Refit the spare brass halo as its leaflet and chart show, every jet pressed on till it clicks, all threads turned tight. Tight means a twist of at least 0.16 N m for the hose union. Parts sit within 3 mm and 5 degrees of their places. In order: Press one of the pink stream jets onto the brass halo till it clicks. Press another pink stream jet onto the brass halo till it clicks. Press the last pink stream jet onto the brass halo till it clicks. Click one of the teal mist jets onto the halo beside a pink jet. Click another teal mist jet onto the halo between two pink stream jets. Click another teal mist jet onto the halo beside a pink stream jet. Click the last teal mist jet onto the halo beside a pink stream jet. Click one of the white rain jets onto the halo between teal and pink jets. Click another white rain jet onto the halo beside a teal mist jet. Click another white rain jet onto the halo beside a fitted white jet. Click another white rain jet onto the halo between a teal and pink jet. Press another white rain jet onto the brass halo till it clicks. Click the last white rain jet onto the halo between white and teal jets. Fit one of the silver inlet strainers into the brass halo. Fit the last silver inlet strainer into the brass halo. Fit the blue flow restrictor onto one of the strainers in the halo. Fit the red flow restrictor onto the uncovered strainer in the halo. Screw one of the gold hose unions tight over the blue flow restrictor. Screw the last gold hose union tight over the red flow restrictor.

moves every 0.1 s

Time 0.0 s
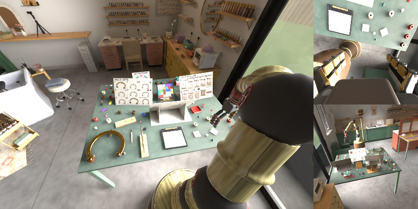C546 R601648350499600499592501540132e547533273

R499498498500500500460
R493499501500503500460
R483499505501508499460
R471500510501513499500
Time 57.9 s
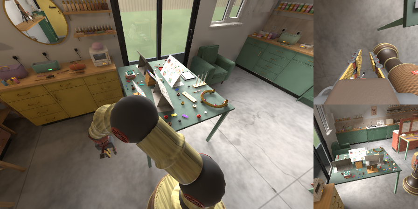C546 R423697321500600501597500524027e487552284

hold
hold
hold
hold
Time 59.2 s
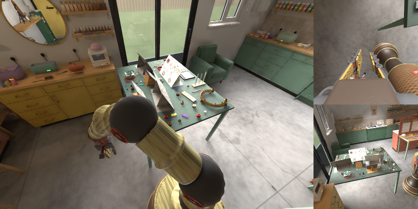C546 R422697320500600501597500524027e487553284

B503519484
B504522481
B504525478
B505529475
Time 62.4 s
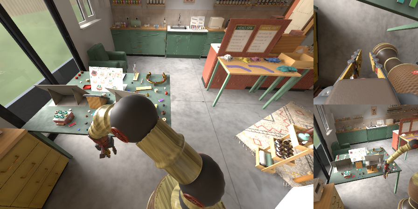C546 R422697321500600500597500524027e490553284

B512564446
B512562447
B512559449
B511557451
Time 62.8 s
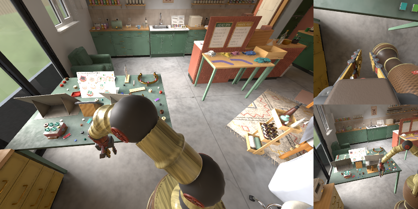C546 R423697321500600501597500524027e490553284

B511555453
B510553454
B509550457
B508547460
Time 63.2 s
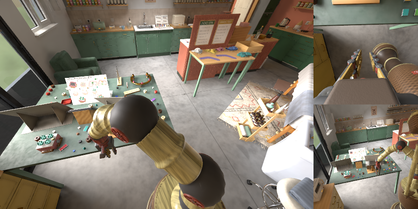C546 R423697321500600501597500524027e489553284

B508544462
B508541464
B507537467
B506534471
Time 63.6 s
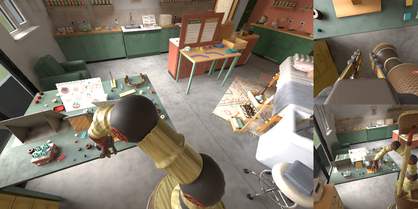C546 R423697321500600500597500524027e489553284

B505531474
B504528477
B504524479
B504520482
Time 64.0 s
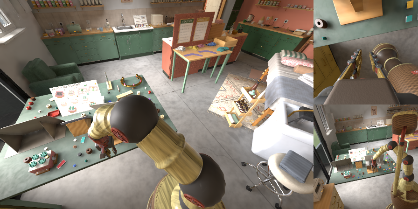C546 R423697321500600501597500524027e488552284

B503516486
B502513490
B501509493
B500505496
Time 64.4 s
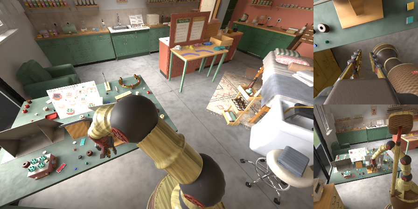C546 R423697321500600501597500524027e488552284

hold
hold
hold
hold
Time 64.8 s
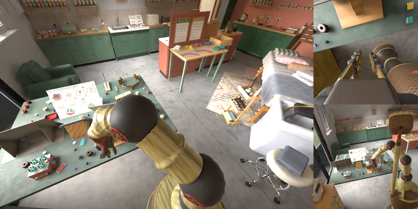C546 R422697321500600501597500524027e487553284

hold
hold
hold
hold
R489499498500497500500
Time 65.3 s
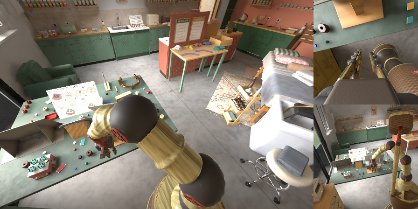C546 R422697320500600501597500524027e487553284

R474500497500493500500
R460501496500490500500
R453502496500488500500
R449502495500488501500
